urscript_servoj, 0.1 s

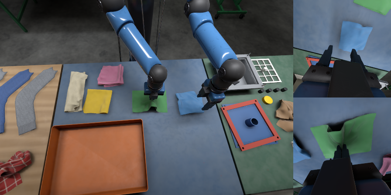R joints -38 24 51 0 -75 37, 457 76 46, 0 0 -100, 1 -100 0, 6. L joints 13 10 87 1 -90 -95, 512 312 132, 11 1 -99, -99 -13 -11, 60. Torso joints 841. Base. Camera 738 10 704, -39 5 -92, 0 100 6
servoj([-0.6592, 0.4128, 0.8973, -0.0010, -1.3086, 0.6516]) # right
rq_move(239) # right
servoj([0.2246, 0.1729, 1.5147, 0.0103, -1.5783, -1.6622]) # left
rq_move(93) # left
set_torso([0.841])
set_base([0.000, 0.000, 0.0000])

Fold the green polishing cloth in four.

servoj([-0.6594, 0.4063, 0.9238, -0.0010, -1.3297, 0.6519]) # right
rq_move(255) # right
